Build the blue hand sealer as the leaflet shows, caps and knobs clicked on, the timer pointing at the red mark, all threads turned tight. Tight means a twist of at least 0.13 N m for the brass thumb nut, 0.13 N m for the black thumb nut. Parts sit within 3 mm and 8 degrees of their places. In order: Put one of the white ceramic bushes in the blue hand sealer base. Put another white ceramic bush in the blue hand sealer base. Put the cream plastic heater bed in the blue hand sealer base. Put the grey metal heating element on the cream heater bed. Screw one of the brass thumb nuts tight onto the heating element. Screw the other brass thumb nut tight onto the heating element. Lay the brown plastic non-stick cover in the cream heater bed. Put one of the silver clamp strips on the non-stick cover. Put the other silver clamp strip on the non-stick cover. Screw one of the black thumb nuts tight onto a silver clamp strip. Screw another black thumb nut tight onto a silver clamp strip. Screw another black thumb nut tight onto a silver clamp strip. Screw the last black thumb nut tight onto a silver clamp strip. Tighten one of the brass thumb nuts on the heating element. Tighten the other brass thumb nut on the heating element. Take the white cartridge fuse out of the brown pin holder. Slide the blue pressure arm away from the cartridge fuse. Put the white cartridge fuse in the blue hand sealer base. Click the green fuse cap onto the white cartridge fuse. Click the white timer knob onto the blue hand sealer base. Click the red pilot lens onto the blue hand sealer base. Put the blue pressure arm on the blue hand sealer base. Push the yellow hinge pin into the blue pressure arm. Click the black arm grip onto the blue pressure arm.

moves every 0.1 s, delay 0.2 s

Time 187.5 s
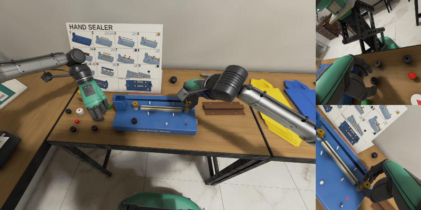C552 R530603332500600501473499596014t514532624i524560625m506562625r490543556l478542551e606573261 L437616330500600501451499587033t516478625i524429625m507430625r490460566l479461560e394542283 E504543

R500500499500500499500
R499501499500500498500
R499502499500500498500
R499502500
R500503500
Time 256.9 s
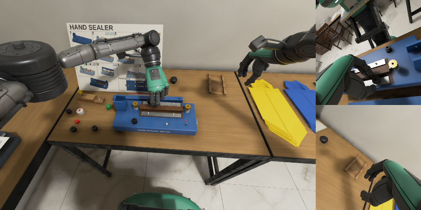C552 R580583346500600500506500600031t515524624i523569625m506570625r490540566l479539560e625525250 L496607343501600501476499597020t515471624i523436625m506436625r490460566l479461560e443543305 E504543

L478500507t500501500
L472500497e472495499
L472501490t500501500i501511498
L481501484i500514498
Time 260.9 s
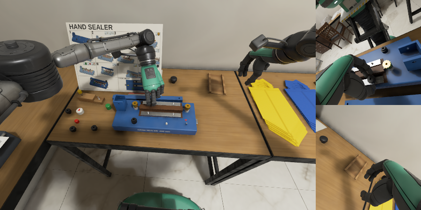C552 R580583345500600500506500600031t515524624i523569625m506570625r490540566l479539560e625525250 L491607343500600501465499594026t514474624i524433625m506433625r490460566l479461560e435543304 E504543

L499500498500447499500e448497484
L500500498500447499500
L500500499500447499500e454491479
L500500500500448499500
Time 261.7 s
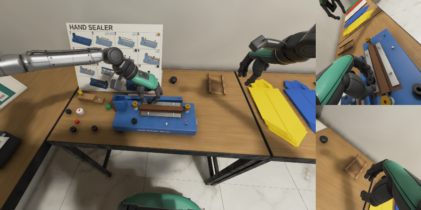C552 R580583346500600500506500600031t515524624i523569625m506570625r490540566l479539560e625525250 L491607343499600502404500472026t514474624i524433625m506433625r490460566l479461560e403534291 E504543

L500500499500467500500e497495497
L501500499500466500500e494516496
L500500499500464499500e494529496
L500500500500459500500t503501500
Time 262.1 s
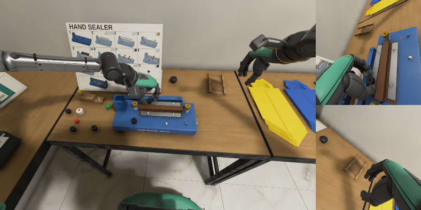C552 R580583346500600500506500600031t515524624i523569625m506570625r490540566l479539560e625525250 L491607342499600501423500436025t512473624i524433625m506433625r490460566l479461560e401532290 E504543

L499500501500452500500t503501500
L500500501501448500500
L500500501501447501500t501500500i500501500m500501500
L500500500500447501500t499496500i500505500m500505500
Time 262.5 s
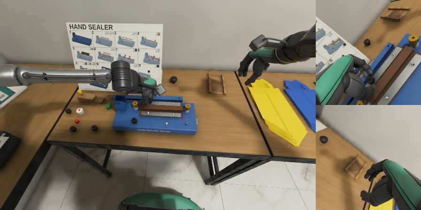C552 R580583346500600500506500600031t515524624i523569625m506570625r490540566l479539560e625525250 L491607342500600501477501403027t516474624i524433625m506433625r490460566l479461560e405540292 E504543

L501500500500448501500e543513520
L501500500500476501500t499496500i500505500m500505500
L500500500499516501500t500496500i500505500m500505500
L499500499499544501500m500500499e466489484
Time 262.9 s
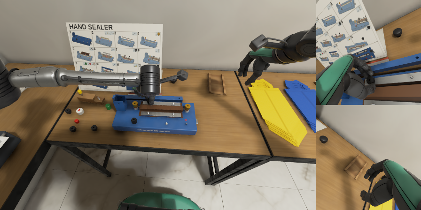C552 R580583345500600500506500600031t515524624i523569625m506570625r490540566l479539560e624525249 L491607342500600502533502405018t515470624i524438626m506437626r490460566l479461560e418544299 E504543

L498500498500552501500t500495499i500502499m500503499l500500499
L499500499500553500500t499487496i499505498m500506497r500500497l500500497
L499501500499553500500t500481493i498509496m500511496e473489483
L499501500499549500500r500500497l501500497e483484489
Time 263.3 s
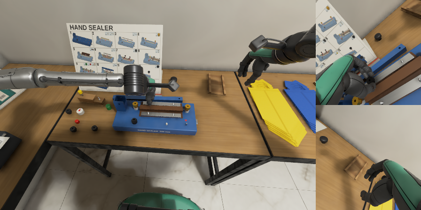C552 R580583346500600500506500600031t515524624i523569625m506570625r490540566l479539560e625525250 L491607343499600501462501408013t517468624i524441625m506438625r490460564l479461558e405541292 E504543

L499500500500543500500t499481493i498509497m499511496r500500497l501499498
L499500501500539499500r500500497l501499498
L499500501500538499500r500500497l500500498
L499500502500537500500r500500497l500500498
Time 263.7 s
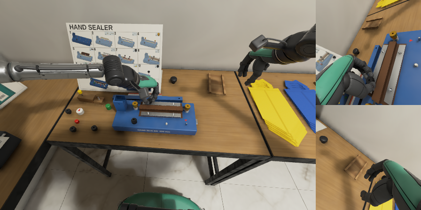C552 R580583346500600500506500600031t515524624i523569625m506570625r490540566l479539560e625525250 L491607342498600502419500441012t517468624i523442625m505439625r490460561l479460555e400536289 E504543

L500500502500538500500e508518505
L500500502499543500500t496481493r500499498l500499498
L500500502499550500500
L500500502499553500500
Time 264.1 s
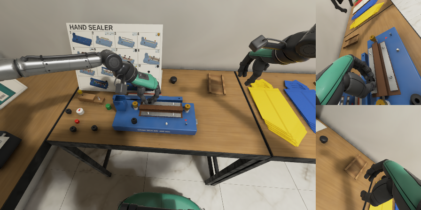C552 R580583346500600500506500600031t515524624i523569625m506570625r490540566l479539560e625525250 L491607342498600502400498492012t519468624i523442625m505440625r491460558l479460553e403541291 E504543

L501500502499554499500t494481493i499509497r499499499l500499499
L501500502499554499500
L501500501499554500500e553501520
L502500500499554501500t491481493m501508496r500499499l500500499e555493517
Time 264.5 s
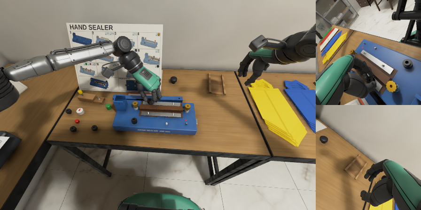C552 R580583346500600500506500600031t515524624i523569625m506570625r490540566l479539560e625525250 L491607342500600502422498562012t520467624i524440625m505441625r490459557l478458552e419546299 E504543

L502500500500551501500
L501499499499533500500
L500499499499514500500t491481493i498513496m501506497r500498499
hold
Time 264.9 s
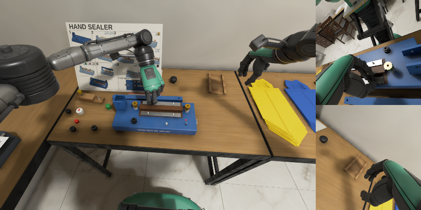C552 R580583345500600500506500600031t515524624i523569625m506570625r490540566l479539560e624525249 L491607342500600501476499597013t515468624i524438626m506441625r490458556l478458551e437544304 E504543

hold
L500500499500521500500t498482493e518495502
L500500499500538501500
L500499500500531501500t501482493i497512495
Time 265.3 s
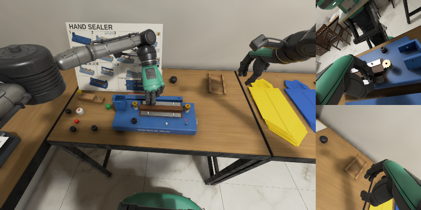C552 R580583345500600500506500600031t515524624i523569625m506570625r490540566l479539560e625525250 L491607342501600501487499599012t512467624i525439626m506441625r490457555l478458551e441544304 E504543

L499499500
Lt505483495i496515494m499506498
hold
Lt504487496i498512496m500504498
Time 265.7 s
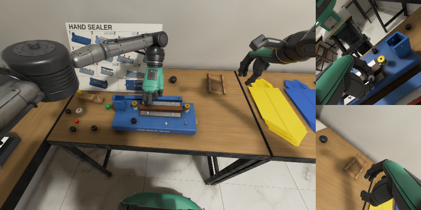C552 R580583345500600500506500600031t515524624i523569625m506570625r490540566l479539560e625525250 L491607342500600501514499599010t509465623i525439626m506443624r490457555l478458551e446543305 E504543

L499499500500500500500t502495499i500504499m501501499
Lt500500499i501499500m501499500
Lt500501500i500498500m500498500
L498500500500496500500t500501500i500498500m500497500
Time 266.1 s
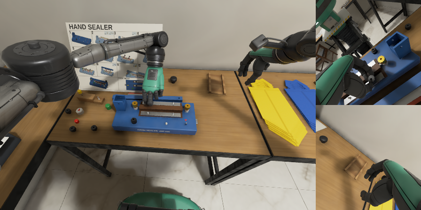C552 R580583345500600500506500600031t515524624i523569625m506570625r490540566l479539560e625525250 L491607342500600501515499599012t509467623i525438626m506442624r490457555l478458551e446543305 E504543

L498500500500478500500t500502500i500498500
L499500500500457500500t501505500i500494500m500494500r500501501l500501501e466503497
L499500500500446499500t504507501i499493500m500493500r500501502
L500500499500443499500t505505501m500494500r500502506l501502505
